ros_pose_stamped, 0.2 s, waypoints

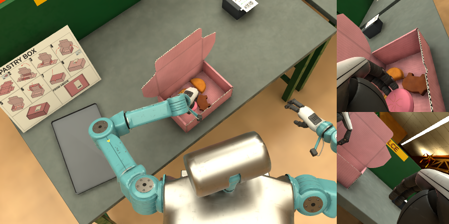R 447 -298 130, 46 33 -82, 67 47 57, 60, tips 15 9 124, 21 84 125, 5 84 125. L 506 100 104, -1 0 -100, -94 33 1, 47, tips 16 -15 124, 21 -77 126, 4 -78 125. Base. Camera -154 96 1527, 40 6 -91, 1 -100 -6
right_pose: {position: {x: 0.4470, y: -0.2978, z: 0.1297}, orientation: {x: 0.440, y: 0.847, z: 0.265, w: 0.136}}
right_gripper: {position: 0.0602}
right_thumb: {thumb_x: 0.0152, thumb_y: 0.0090, thumb_z: 0.1245}
right_index: {index_x: 0.0211, index_y: 0.0843, index_z: 0.1253}
right_middle: {middle_x: 0.0045, middle_y: 0.0841, middle_z: 0.1250}
left_pose: {position: {x: 0.5058, y: 0.0999, z: 0.1037}, orientation: {x: 0.577, y: -0.817, z: -0.002, w: 0.006}}
left_gripper: {position: 0.0473}
left_thumb: {thumb_x: 0.0159, thumb_y: -0.0153, thumb_z: 0.1244}
left_index: {index_x: 0.0215, index_y: -0.0767, index_z: 0.1256}
left_middle: {middle_x: 0.0042, middle_y: -0.0785, middle_z: 0.1254}
base: {forward: 0.0000, left: 0.0000, turn_left: 0.000}

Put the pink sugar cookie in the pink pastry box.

right_pose: {position: {x: 0.4471, y: -0.2978, z: 0.1298}, orientation: {x: 0.440, y: 0.847, z: 0.266, w: 0.136}}
right_gripper: {position: 0.0605}
right_thumb: {thumb_x: 0.0154, thumb_y: 0.0091, thumb_z: 0.1244}
right_index: {index_x: 0.0213, index_y: 0.0839, index_z: 0.1253}
right_middle: {middle_x: 0.0045, middle_y: 0.0839, middle_z: 0.1251}
left_pose: {position: {x: 0.5061, y: 0.0983, z: 0.0556}, orientation: {x: 0.577, y: -0.817, z: 0.000, w: 0.003}}
left_gripper: {position: 0.0323}
left_thumb: {thumb_x: 0.0169, thumb_y: -0.0302, thumb_z: 0.1223}
left_index: {index_x: 0.0212, index_y: -0.0691, index_z: 0.1245}
left_middle: {middle_x: 0.0048, middle_y: -0.0724, middle_z: 0.1243}
